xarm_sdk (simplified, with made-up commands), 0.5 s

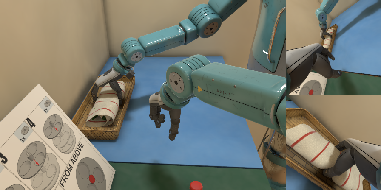R 623 -109 21, 0 0 -100, 100 -4 0, 68, tips 15 4 124, 21 90 125, 4 86 125. L 412 192 116, 1 -2 -100, -58 81 -2, 28, tips 15 -17 125, 15 -76 125, 6 -43 74. Base. Camera 407 747 528, 9 -87 -49, -100 -7 -6
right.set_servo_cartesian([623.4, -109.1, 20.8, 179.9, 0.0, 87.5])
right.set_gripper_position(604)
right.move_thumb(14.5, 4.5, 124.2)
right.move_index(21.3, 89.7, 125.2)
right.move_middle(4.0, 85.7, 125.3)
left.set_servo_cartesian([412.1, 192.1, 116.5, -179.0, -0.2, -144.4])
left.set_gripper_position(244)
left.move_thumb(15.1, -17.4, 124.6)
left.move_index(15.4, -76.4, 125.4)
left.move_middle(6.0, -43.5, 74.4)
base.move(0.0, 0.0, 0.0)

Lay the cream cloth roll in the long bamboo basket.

right.set_servo_cartesian([623.4, -108.8, 21.4, 179.9, 0.0, 87.5])
right.set_gripper_position(748)
right.move_thumb(15.7, -3.2, 124.6)
right.move_index(21.1, 95.3, 125.3)
right.move_middle(3.9, 97.1, 125.5)
left.set_servo_cartesian([411.9, 192.2, 116.5, -179.0, -0.2, -144.4])
left.set_gripper_position(245)
left.move_thumb(15.2, -17.5, 124.7)
left.move_index(15.5, -76.8, 125.5)
left.move_middle(5.7, -43.8, 74.0)
